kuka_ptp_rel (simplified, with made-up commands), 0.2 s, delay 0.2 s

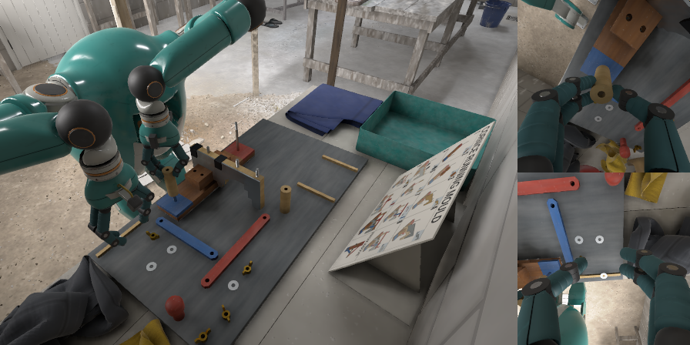R joints 107 95 -59 117 -71 99 -38, 431 -310 192, -1 0 -100, -2 -100 0, 41, tips 0 -30 146, 12 28 146, -12 28 146. L joints 147 24 -90 101 -62 71 132, 328 -130 149, 0 -2 -100, 86 50 -1, 16, tips 0 16 145, 12 -17 146, -12 -17 146. Torso joints 376. Base. Camera 871 -473 686, -45 59 -67, 81 59 -2

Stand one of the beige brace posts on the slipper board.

R: GRIP(40.4)
L: PTP_REL {A1 -0.65, A2 -0.52, A3 -0.78, A4 0.28, A5 -0.98, A6 -0.97, A7 0.50}
L: GRIP(1.2)
